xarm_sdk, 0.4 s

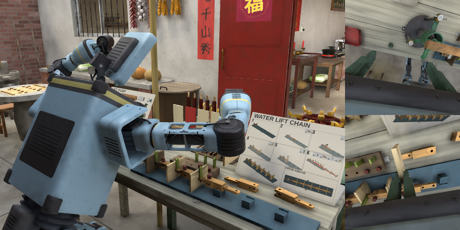R 463 -428 161, 0 0 -100, 0 -100 0, 7. L 389 270 368, 0 0 -100, 0 -100 0, 110. Base. Camera -585 -997 648, 73 62 -29, 64 -76 -2
right.set_servo_cartesian([463.1, -427.6, 161.4, -179.8, -0.2, -0.2])
right.set_gripper_position(52)
left.set_servo_cartesian([389.0, 270.1, 367.6, 180.0, 0.0, 0.1])
left.set_gripper_position(850)
base.move(0.0, 0.0, 0.0)

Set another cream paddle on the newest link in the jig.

right.set_servo_cartesian([392.6, -495.2, 161.3, -179.8, 0.0, -0.2])
right.set_gripper_position(1)
left.set_servo_cartesian([389.2, 270.2, 367.8, 180.0, 0.0, 0.0])
base.move(0.0, 0.1, 0.0)
